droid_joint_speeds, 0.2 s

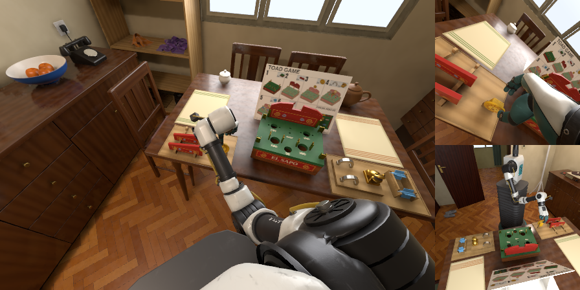R joints 20 4 104 -21 -93 37, 497 -324 132, 0 -1 -100, 72 -69 0, 46, tips 15 16 125, 24 78 125, 6 77 125, -10 40 66, -21 39 60. Torso joints 347. Base. Head -30 48. Camera 77 -42 684, 55 -33 -77, -50 -87 2

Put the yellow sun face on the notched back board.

[-0.02, -0.01, -0.05, -0.01, 0.06, 0.02, 0.52, 0.000, 0.000, 0.000, 0.000, 0.000, 0.000, 0.000, 0.000, 0.000, 0.000, 0.000, 0.000, 0.000, 0.000, 0.000, 0.000, 0.000, 0.000, 0.00, 0.00, 0.00]
